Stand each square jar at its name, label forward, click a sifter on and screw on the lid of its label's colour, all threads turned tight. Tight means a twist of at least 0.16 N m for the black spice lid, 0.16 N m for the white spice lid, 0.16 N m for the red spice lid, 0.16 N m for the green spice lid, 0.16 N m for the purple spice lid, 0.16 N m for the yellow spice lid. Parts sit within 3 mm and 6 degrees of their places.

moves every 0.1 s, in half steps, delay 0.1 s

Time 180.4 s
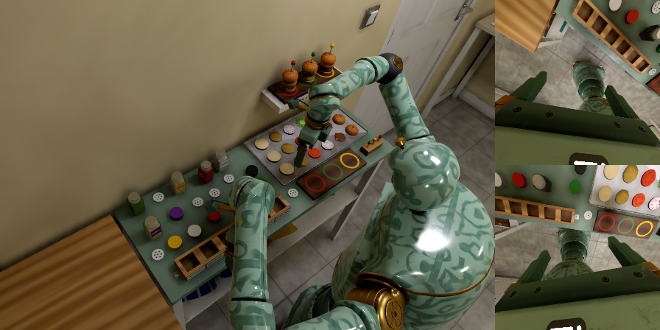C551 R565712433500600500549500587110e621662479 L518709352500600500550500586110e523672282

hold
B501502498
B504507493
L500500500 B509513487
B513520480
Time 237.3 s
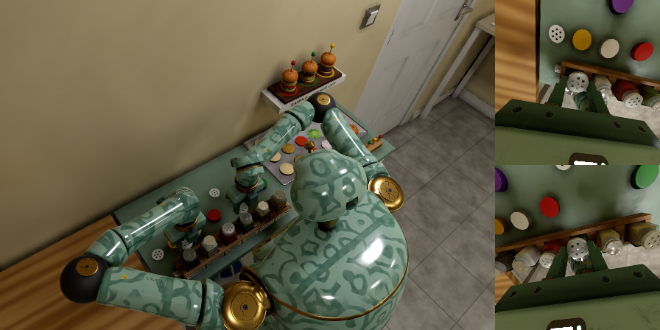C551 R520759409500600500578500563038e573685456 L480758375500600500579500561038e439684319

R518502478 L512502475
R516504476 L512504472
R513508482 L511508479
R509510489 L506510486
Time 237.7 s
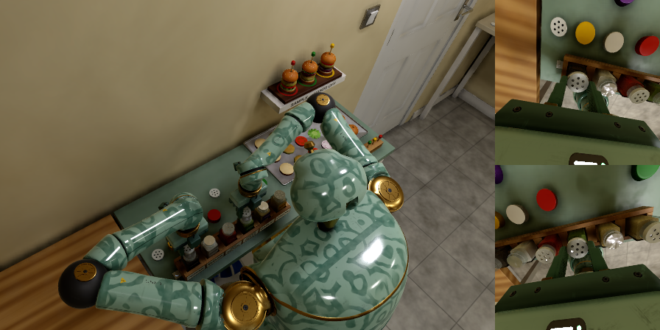C551 R523759405500600500578500563038e573685455 L482759371500600500579500561038e438684316

R506512495 L504512493
R501512499 L503512497
R500510500 L501510499
R500508500 L500508500
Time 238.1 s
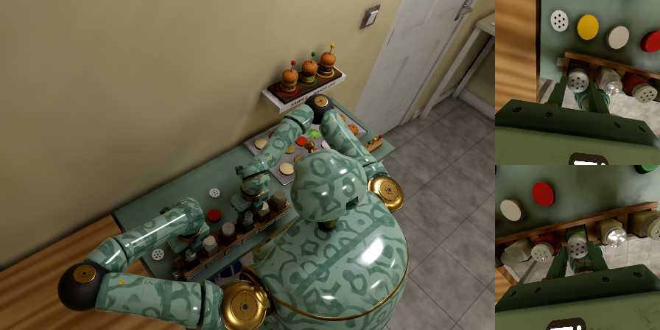C551 R524762404500600499578501563038e572687455 L483761369500600500579500561038e438686316

L500504500
R501502499501500499512 L500502500500500500512
hold
hold
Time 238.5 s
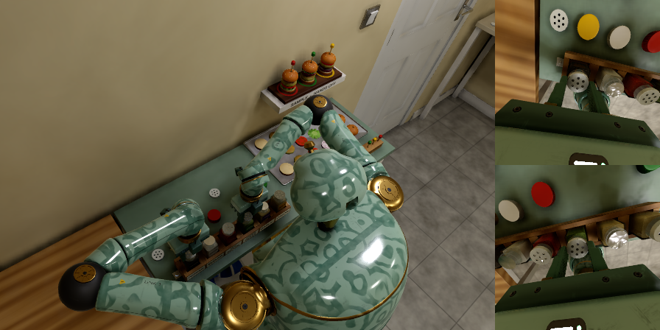C551 R524763404500600500578500563049e572687455 L483762369500600500579500561040e438687316

hold
hold
R500494500 L501494499
R500490500 L500488500
R500484500 L499484501
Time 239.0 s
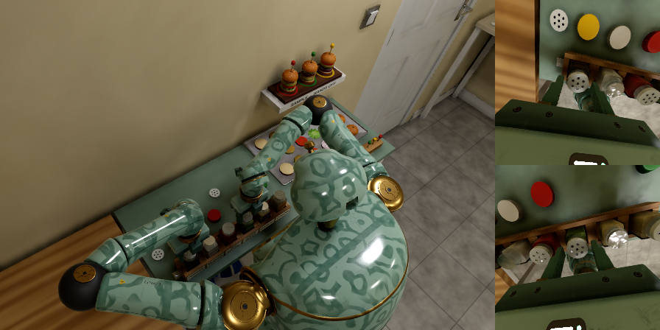C551 R524763404500600500578500563050e571687455 L483762369500600500579500561050e438687316

R500484500500500500494 L498484504500500500494
R500488500 L500488503
R500494500
hold
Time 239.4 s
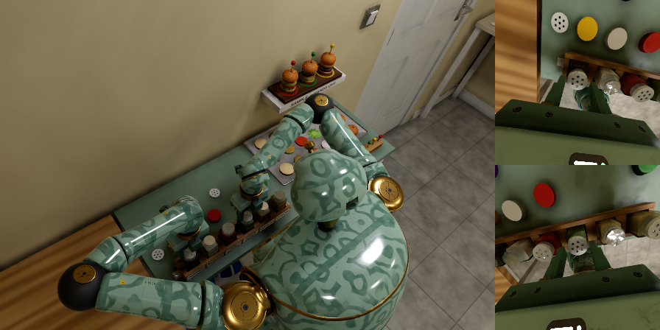C551 R524760404500600500578500563044e572685455 L483759370500600500579500561044e438685316

R501500499500500500474 L501500499500500500474
hold
R501502499 L500502500
R500504500 L500504500
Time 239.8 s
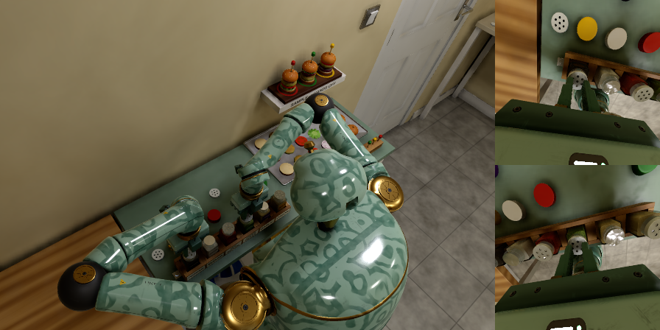C551 R524760404500600500578500563018e572685455 L483759370500600500579500561018e438685316

R500508500 L500508500
R500514500 L501514499
R501520499 L501520499
R501520499 L501520499
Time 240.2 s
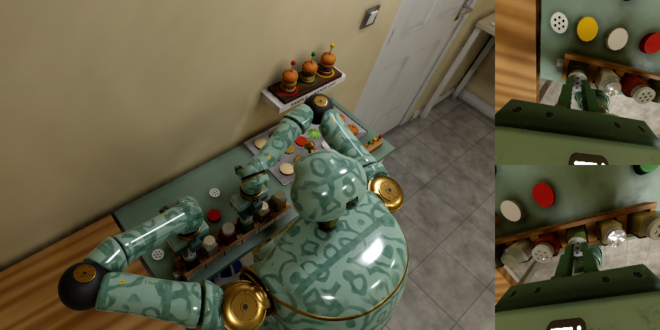C551 R524761404500600500578500563018e572686455 L483761370500600500579500561018e438686316

R500524500 L500524497
R500524500 L501524499
hold
R500518500 L501518499
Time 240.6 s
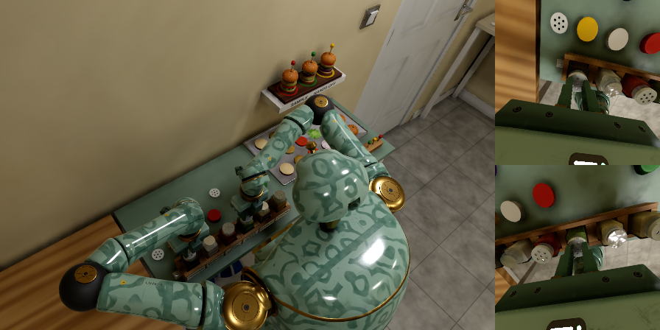C551 R524762404500600501578500562018e572686455 L483761370500600500579500561018e438686316

R500508500 L501508499
R500496500 L501496499
R499484501500500500532 L499482499
R493480512 L494474500
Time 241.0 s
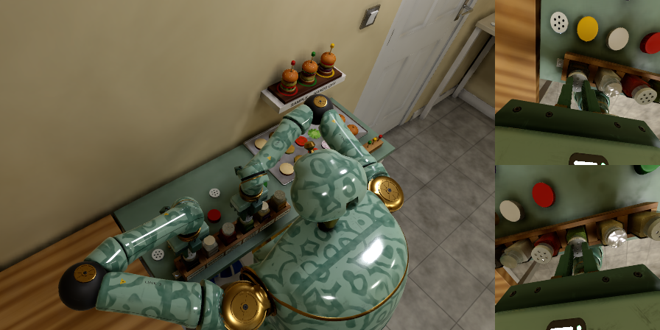C551 R524761404501600500578500563018e572686455 L483761370500600500579500561018e438686316

R482488528 L487476504500500500532
R460508557 L467488512
R439530582 L443500518
R430554595499500501500 L423528523
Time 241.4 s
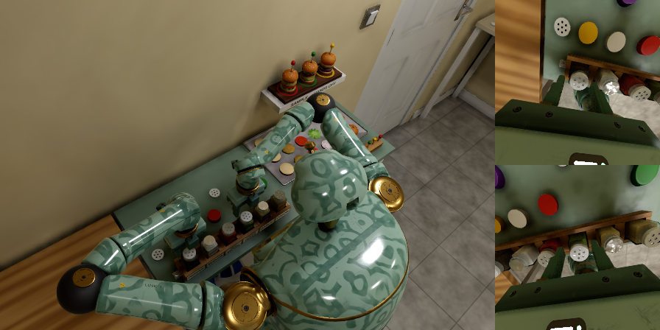C551 R520760410500600500578500563050e573685455 L479757371500600500579500561050e438684313

R429568600 L414556526
R429570600 L419578524
R432564597 L431586520
R448544573 L451574513
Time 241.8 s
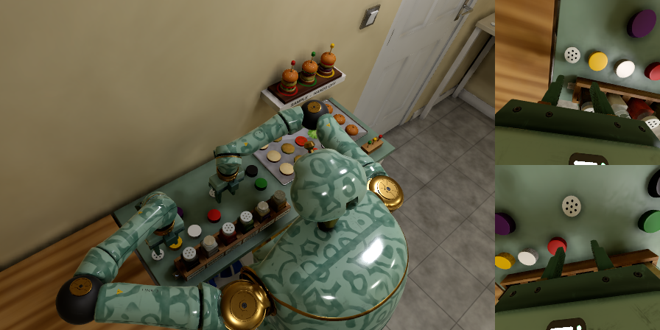C551 R505772430500600499578500563050e569694455 L463767376501600499579500561050e437692311

R469524546 L474552508
R487510521 L491526503
hold
hold
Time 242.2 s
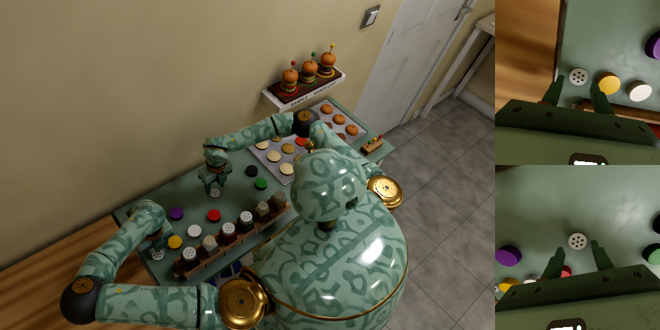C551 R497779441500600499578500563050e565699453 L456778378501600499579500561050e437698313

hold
hold
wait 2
R500510500 L503510500
R501522499 L503522503
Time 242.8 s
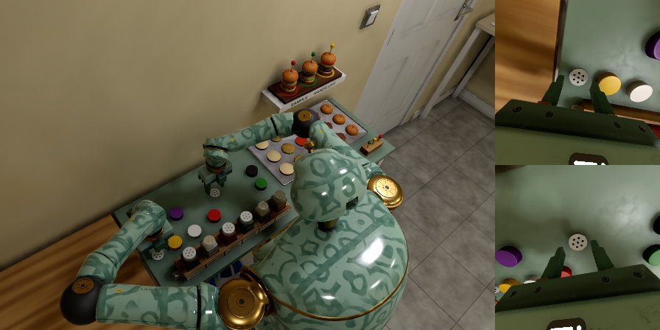C551 R497779441500600500578500563050e565699453 L456779378501600500579500561050e436698313

R501532499 L503532503
R500534500 L501532501501502501500
R500524500 L501522499
R501510499500500500483 L501510499500500500482
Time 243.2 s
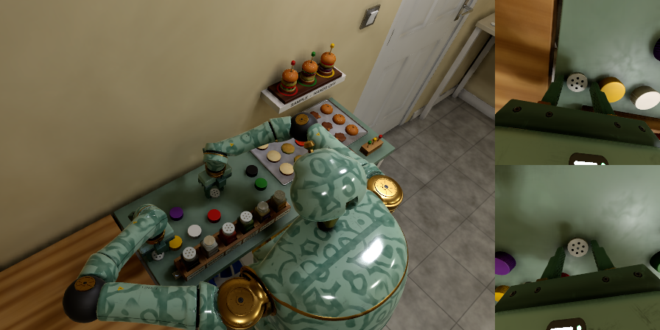C551 R497785441500600500578500563050e564703452 L456785379500600500579500561050e436701314

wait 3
R500500500500500500493
R500498500500500500504 L500498500500500500493
R504496499 L500494500500500500504
R513482493 L503482500
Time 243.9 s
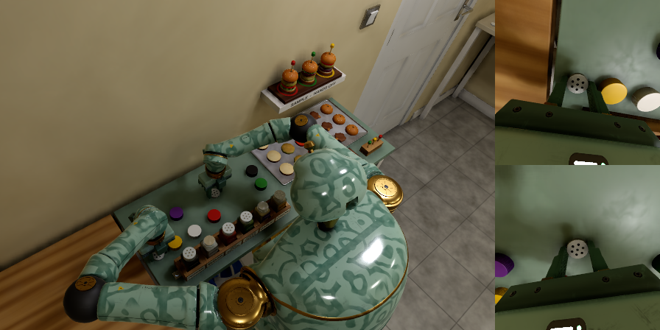C551 R497786441500600500578500563038e564704452 L456785379501600500579500561038e436702315

R527464485 L511464500
R555438468 L539436507
R584418452 L569414515
R602410442 L597404521
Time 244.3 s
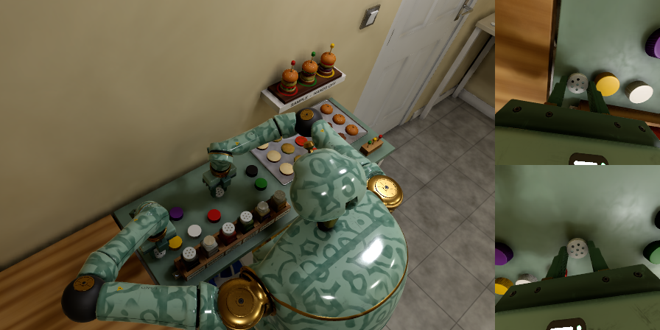C551 R502779437500600500578500563038e569698455 L459778379501600500579499561038e437698315

R609416438e577442524 L617406525e519426570
R607430438500500497500e572454518 L621424524
R598446444e562468513 L612446523
R573470458e544482508 L584478517
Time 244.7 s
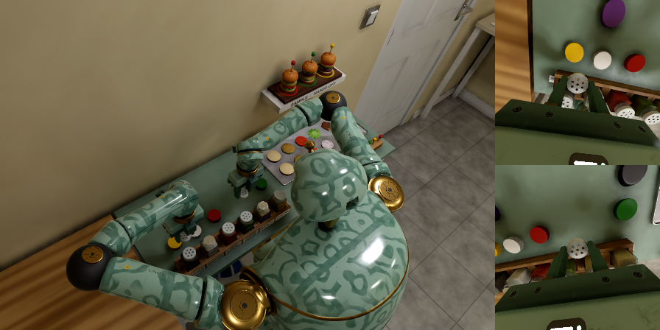C551 R524762426499600501578501563038e585686461 L481760384499600500579500561038e440684328

R543490476 L553500510
R519500488 L524508505501500499500
hold
hold
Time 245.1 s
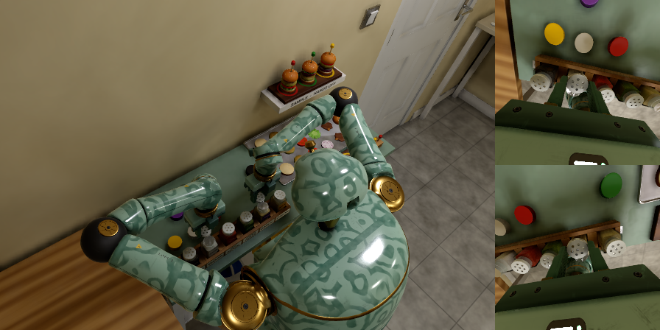C551 R534758420500600500578500563038e591683462 L493758387500600500579501561038e444680338

hold
hold
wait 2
R506500492 L506500492
R510500485 L512500483499500499500
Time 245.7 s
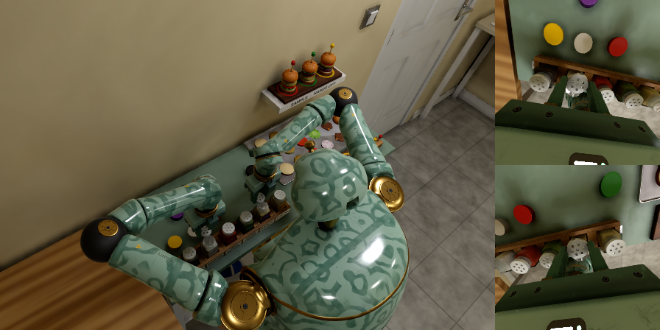C551 R534759420500600500578500563038e591683462 L493758387500600500579500561038e444680338

R516502479 L516502476
R518504478 L516504474
R513508482 L513510479
R509510489 L509512486
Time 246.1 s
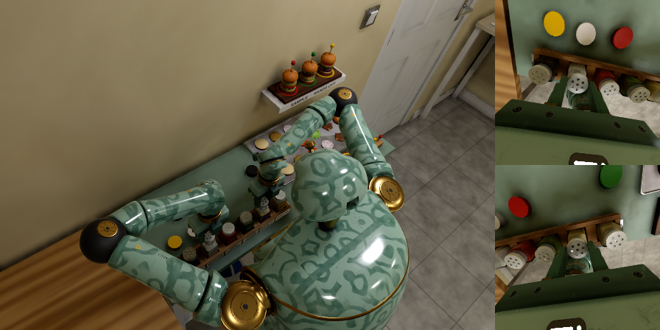C551 R538759416500600500578500563038e591684462 L496759382501600500579500561038e444680338

R503512494 L504514493
R501512499 L501514499
R500510500 L500510500
R500508500 L500506500
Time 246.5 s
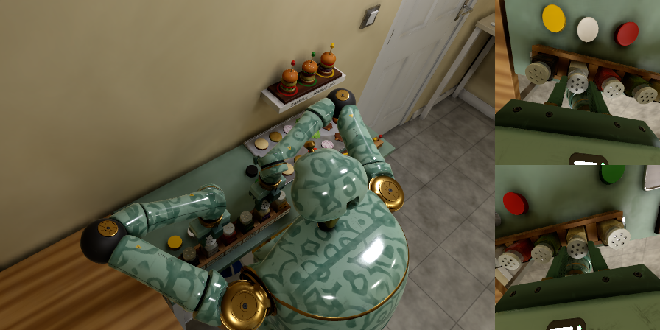C551 R538762415500600500578500563038e590685462 L497762381501600499579500561038e443682338

L500504500
R501502499500500500512 L501502499500500500512
hold
L500502500
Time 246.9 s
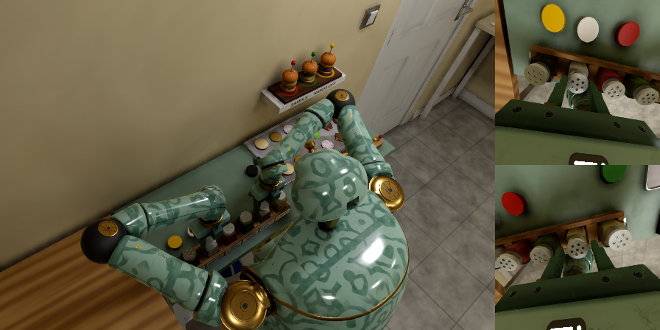C551 R538763415500600500578500563050e590686462 L497762381501600499579500561050e443682339

L500500500
hold
R500494500 L501494499
R500490500 L501490499
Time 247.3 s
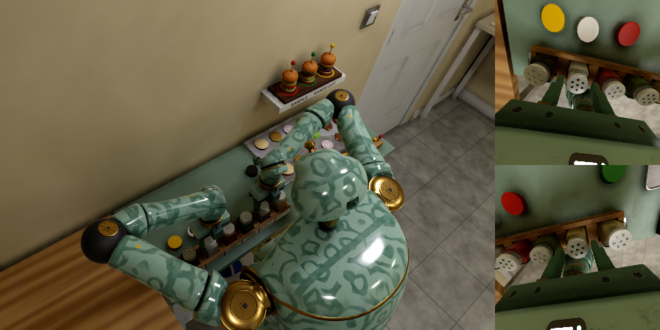C551 R538763415500600500578500563050e590686462 L497763381501600499579500561050e443683339

R501484499 L500484500
R501484499 L500482500
R501488499
hold
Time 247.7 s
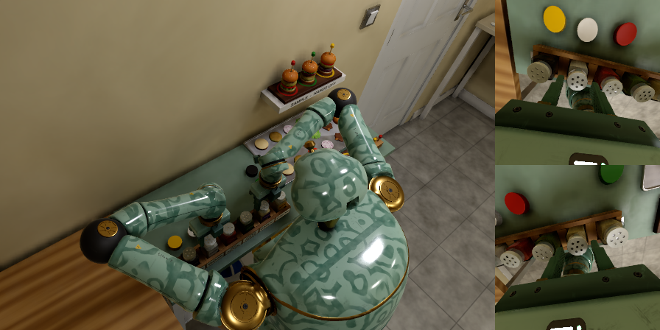C551 R538760415500600500578500563050e590684462 L497760381501600499579500561050e444681338

L500498500
R499500499500498500494 L500498500500500500494
hold
R500498500500500500500
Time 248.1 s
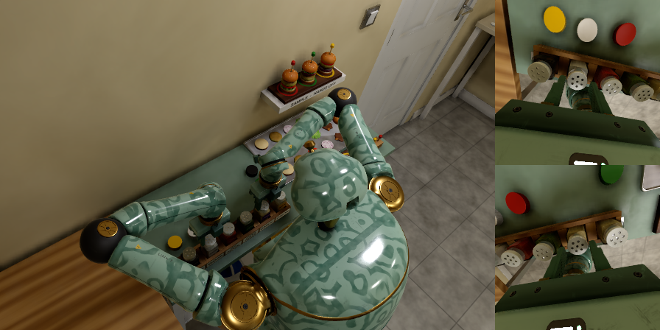C551 R538760415500600500577500563044e590684462 L497759381501600499579500561044e444680338

hold
R500498500500500500474 L501498499501500501474
R501500499 L501500499
R501502499
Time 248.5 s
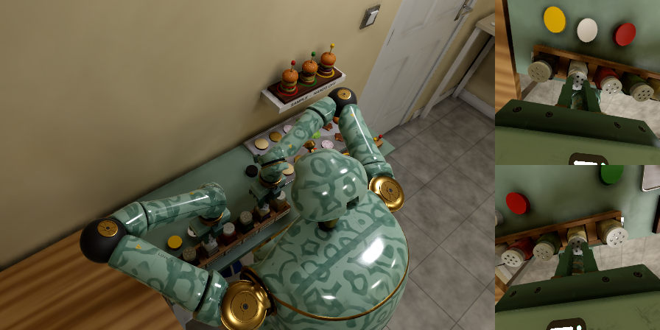C551 R538760415500600500577500563018e590684462 L497759381500600500579500561018e444680338

R501506499 L500506500
R500508500 L500508500
R500514500 L501514499
R500520500 L501518499
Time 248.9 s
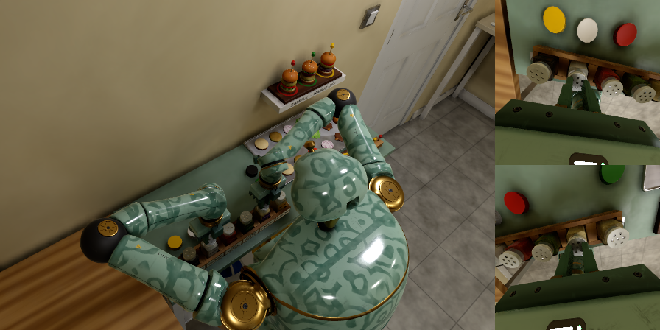C551 R538761415500600500577500563018e590685462 L497760381500600500579500561018e444681338

R501520499 L501520499
R501524499 L501526499
R500524500 L500526500
hold
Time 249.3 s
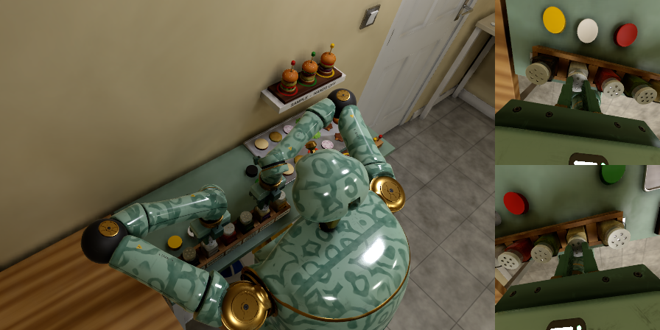C551 R538762415500600501577500563018e590685462 L497761381499600501579500561018e444681339

R500518500 L501518499
R500508500 L501510499
R500496500 L503496500
R500482500 L503482500
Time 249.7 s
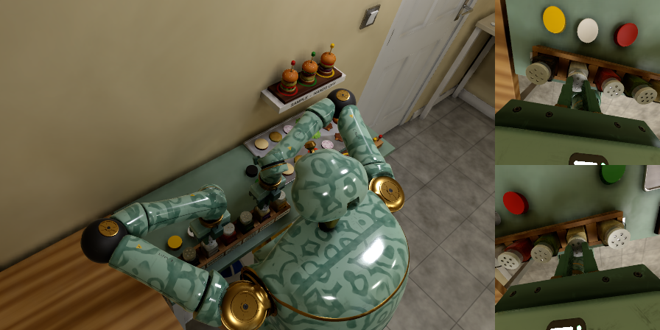C551 R538762415500600500577500563018e590685462 L497761381500600500579500561018e444681339

R501466499 L501466499
R503456497 L501456499
R501456499 L501454499
R500458500 L500458500
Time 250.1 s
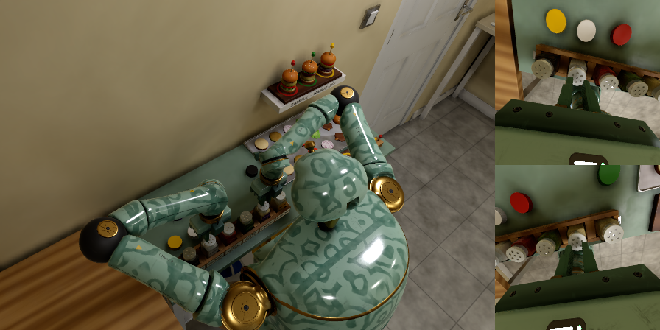C551 R538755415500600500577500563018e591682462 L497754381500600500579500561018e444677337

R500474500 L500474500
hold
L501500499499500499500
hold
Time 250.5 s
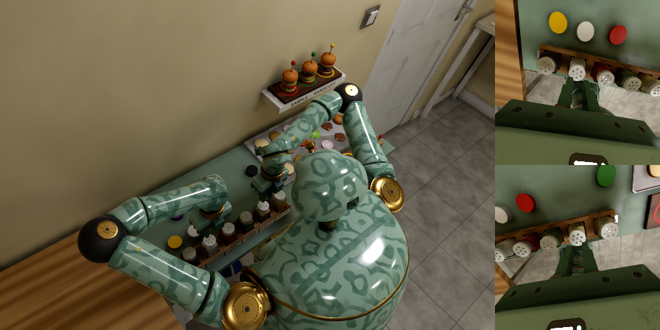C551 R538750415500600500577500563018e592679461 L497750381500600500579500561018e445673335

hold
hold
hold
B499503500
B498513500
